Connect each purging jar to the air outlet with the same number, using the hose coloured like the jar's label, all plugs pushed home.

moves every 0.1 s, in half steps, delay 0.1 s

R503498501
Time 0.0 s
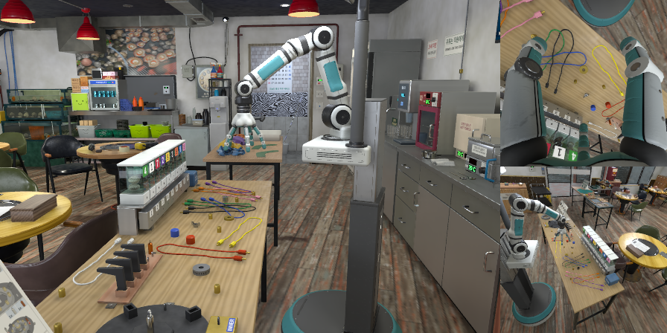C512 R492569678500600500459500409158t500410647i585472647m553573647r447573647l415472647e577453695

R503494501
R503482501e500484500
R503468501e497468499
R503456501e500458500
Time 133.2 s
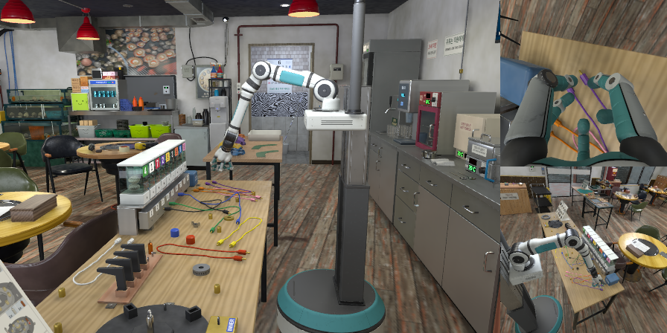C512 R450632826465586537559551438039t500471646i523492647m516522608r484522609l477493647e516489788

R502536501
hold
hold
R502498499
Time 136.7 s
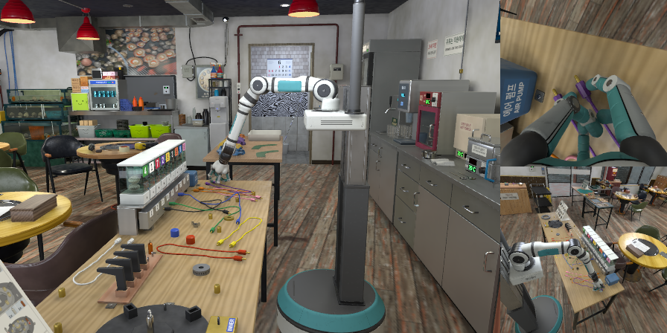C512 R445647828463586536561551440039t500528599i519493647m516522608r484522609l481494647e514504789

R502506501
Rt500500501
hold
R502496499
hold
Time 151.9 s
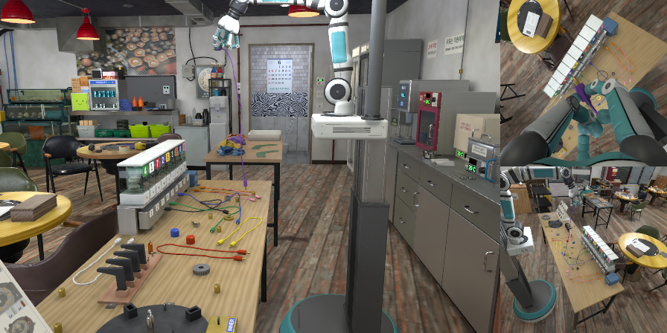C512 R464460718454586522577551463039t500528600i514498644m516522608r484522609l487498643e593421685

R555548538500534500500
R555556538500534500500
R553568539500530500500
R550576536500522500500
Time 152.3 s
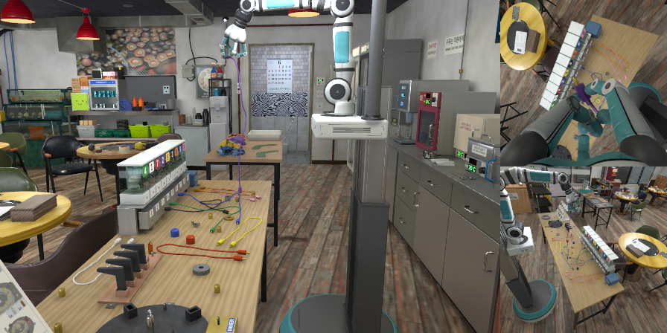C512 R474470725460586532567551447039t500528599i514498644m516522608r484522609l487498643e598421684

R539586528500514500500
R526592519500508500500
R505594503500500500500
R481590485500494500500
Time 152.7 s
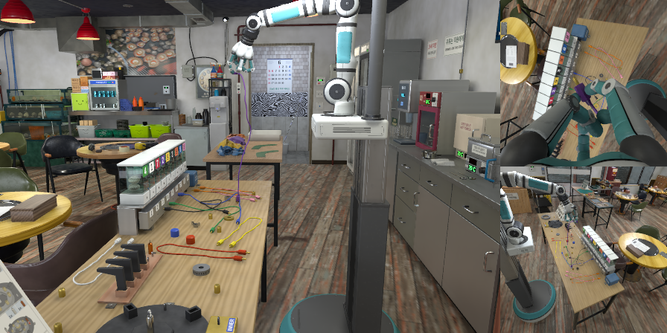C512 R482492732463586536560552439039t500528600i514498644m516522608r484522609l487498643e601421683

R457582467500490500500
R442572456500488500500
R433562448500486500500
R430552445500486500500
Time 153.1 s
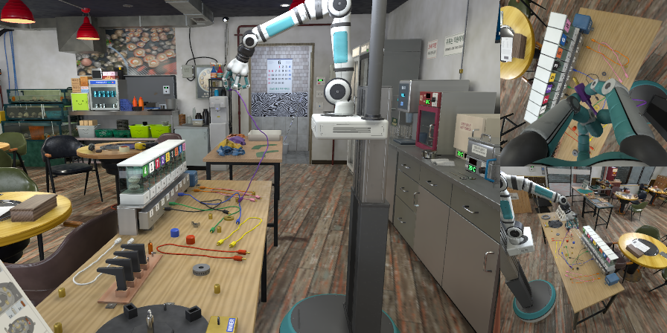C512 R474508725461586534564552443039t500528599i514498644m516522608r484522609l487498643e593421685

R428544444500486500500
R425542442500486500500
R425542442499486502500
R427544442499486502500
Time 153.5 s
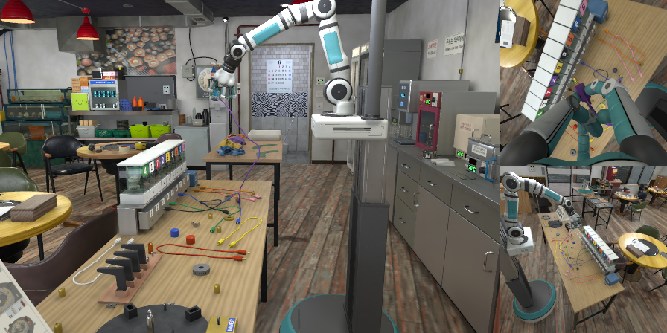C512 R455520711458586530571552452039t500528599i514498644m516522608r484522609l487498643e572424686

R433548442501486502500
R436554443501488502500
R440558444498488501500
R442562444498488501500
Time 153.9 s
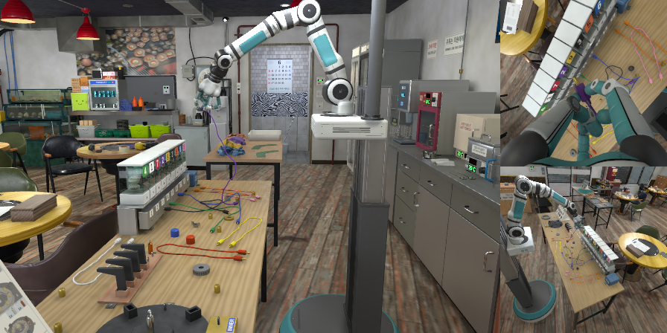C512 R439532697455585526575552459039t500528599i514498644m516522608r484522609l487498643e555431683

R447568446499490502500
R452572447499490502500
R457576450501490502500
R463580450501492502500
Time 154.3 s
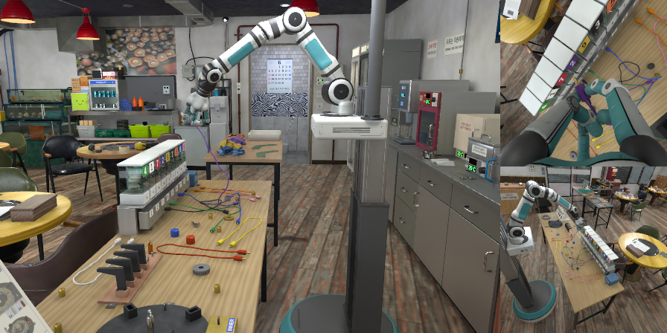C512 R428546686453586523577552464039t500528599i514498644m516522608r484522609l487498643e544438680

R470584452499492502500
R474588453498492501500
R482592457498494501500
R487594462501494502500
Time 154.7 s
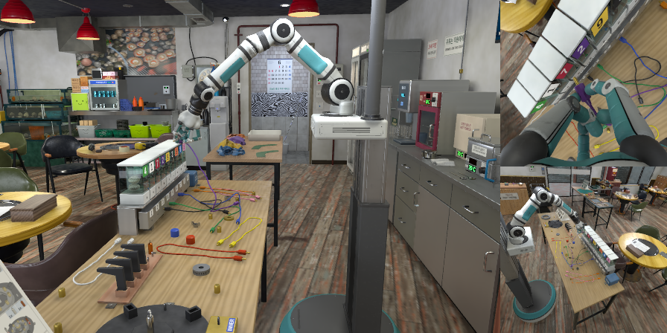C512 R420565675452585520579552468039t500528600i514498644m516522608r484522609l487498643e531450675

R494596464501494502500
R498598465499494502500
R501598468498494501500
R502598470500494500500
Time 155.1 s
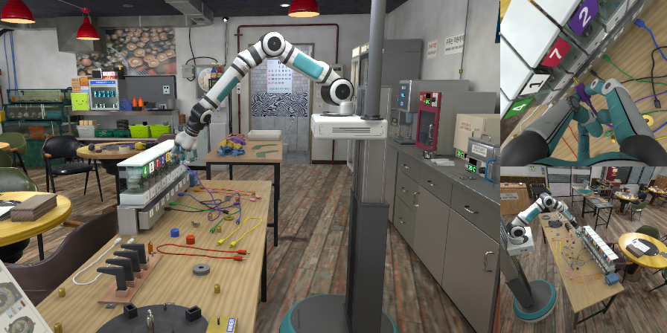C512 R418587666451585518580553472039t500528599i514498644m516522608r484522609l487498643e522463670

R499598469501494502500
R499600467499494502500
R496598470
R492598473500494500500
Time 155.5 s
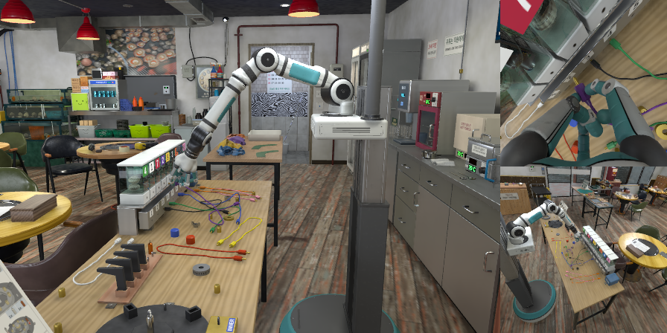C512 R417609659450585516581553475039t500528600i514498644m516522608r484522609l487498643e515479665

R487596475500484500500
R481592478499476502500
R473574487499476502500
R471554494500478500500
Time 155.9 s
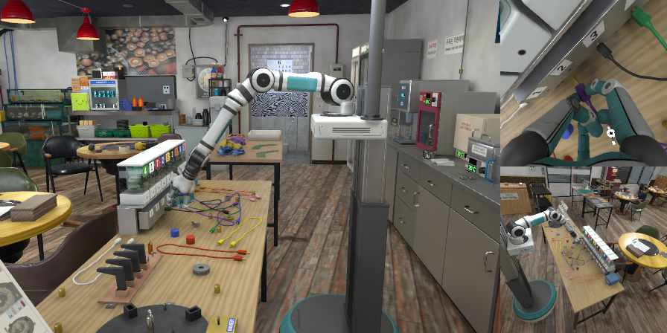C512 R413634652448585509584553486039t500528599i514498644m516522608r484522609l487498643e510504663

R481528499
R494506502499496502500
R501496502499498502500
hold
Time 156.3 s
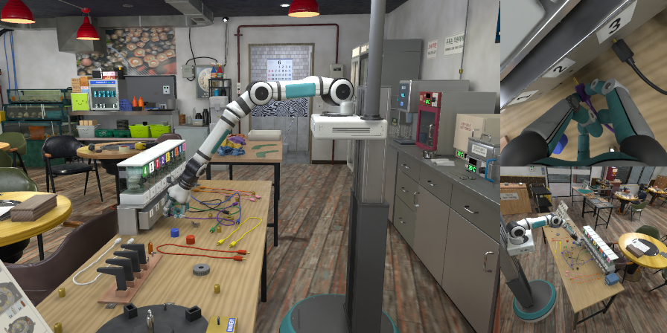C512 R409639651447585505585553492039t500528600i514498644m516522608r484522609l487498643e509510664

hold
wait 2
R505496503
R504496505
hold
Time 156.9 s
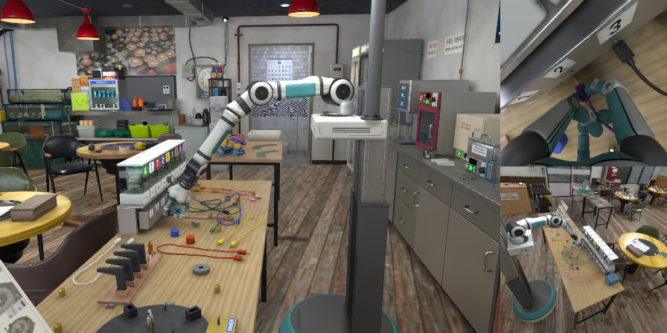C512 R409639651447585505584553492039t500528599i514498644m516522608r484522609l487498643e509510664

hold
hold
hold
R501496502501500502500
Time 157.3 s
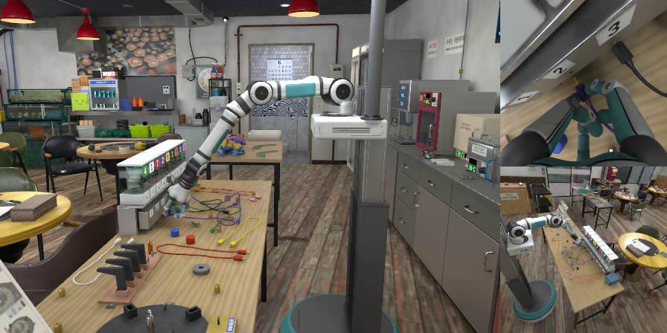C512 R409639652447585505584553492039t500528600i514498644m516522608r484522609l487498643e509510665

R494496502501502504500
R492498502
R494498502
R495496504
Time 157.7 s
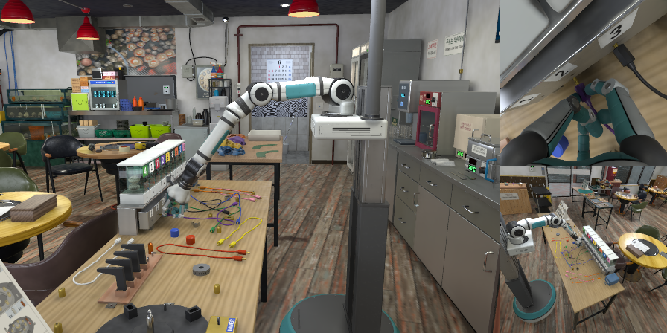C512 R407639652446584506584554492039t500528599i514498644m516522608r484522609l487498643e509512664

R495496504
R495498504
R497498503
R497496503
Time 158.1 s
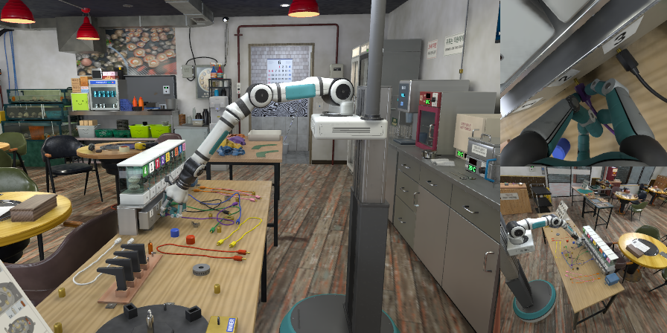C512 R406639652446584506584554492039t500528600i514498644m516522608r484522609l487498643e509513665

R496496501
R496498501
R494496502
hold
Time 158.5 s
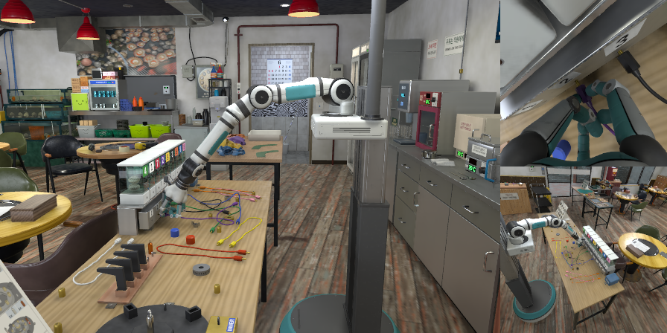C512 R405639652446584506584554492039t500528599i514500643m516522608r484522609l487500643e509514665

hold
hold
R497496503
R492496502
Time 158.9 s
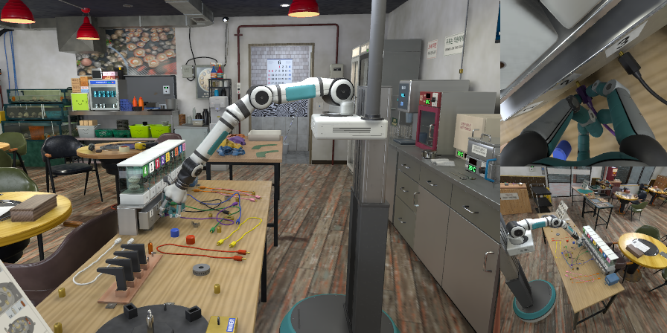C512 R404639652446584506584554492039t500528599i514501643m516522608r484522609l487501642e509515665

R490496503
R490496503
R488496503
R488496503
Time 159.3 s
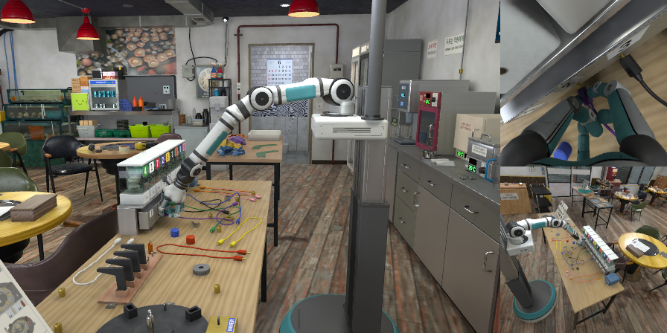C512 R403639652446584506584554492039t500528599i514503642m516522608r484522609l487503642e509517665

hold
hold
hold
Ri508496500l492496500
Ri508495500l492495500
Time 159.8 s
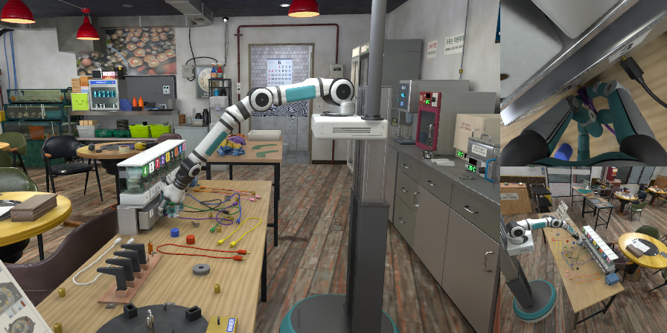C512 R403639653446584506584554492039t500528599i514503642m516522608r484522609l487503642e509517665

Ri508493500l492493500
Ri509494500l491494501
R504496501i503496503l496496503
Ri498498503l501498503
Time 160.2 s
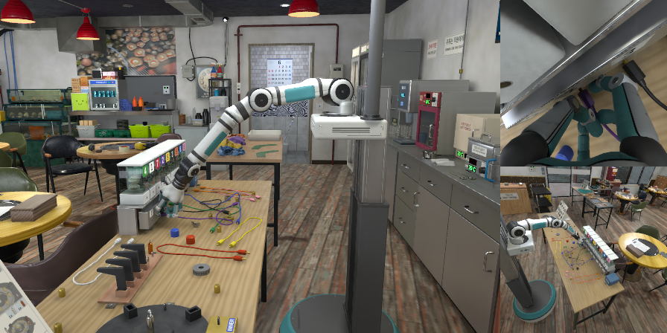C512 R401639653446584506584554492039t500528599i524495643m516522608r484522609l477496642e509517666

Rt500500501i494499502l505499502
Ri496499502l504499502
Rl502499502
hold
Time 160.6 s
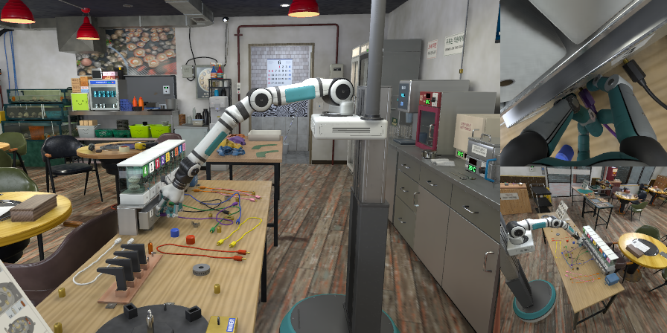C512 R402639653446584506584554492039t500528600i520494646m516522608r484522609l481494645e509517665

Ri500499501l500499502
Ri499499502l499498503
R504492501
R516466499500510500500l498497502
R529436498500518500500i500499500
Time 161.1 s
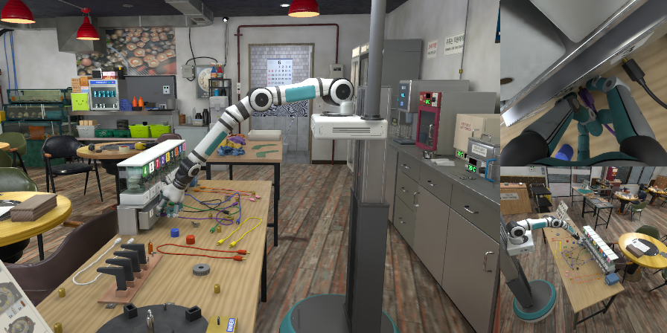C512 R402639652446584506584554492039t500528600i519494648m516522608r484522609l481494648e509517665

R543416496500522500500i500500499l500500499
R555412497500522500500l501501498
R567422495
R578438496l500501499
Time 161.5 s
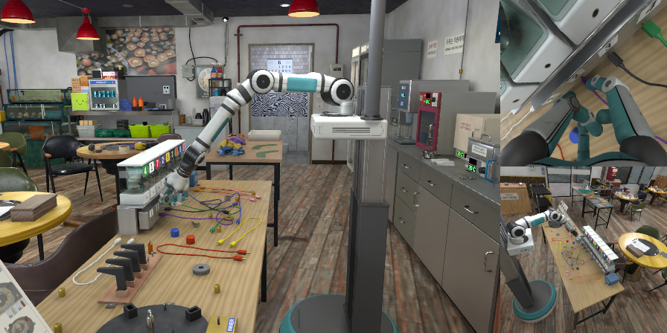C512 R410622652447584513581555480039t500528600i519493647m516522608r484522609l480493648e511496662

R590452495499498498500
R596464495499496498500
R593474496500490500500
R582482495500484500500
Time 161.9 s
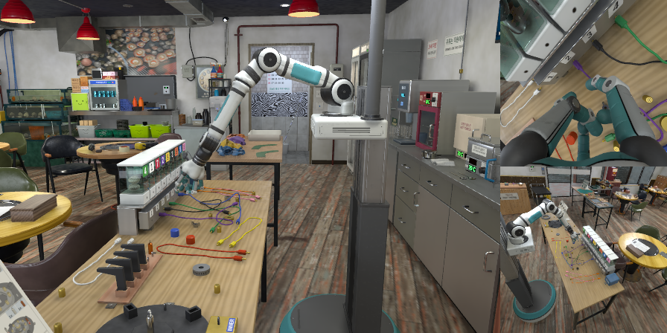C512 R428611650447584513581554480039t500528601i519493647m516522608r484522609l481494647e518475660

R570490499501482498500
R556494501501482498500
R534496501500488500500
hold
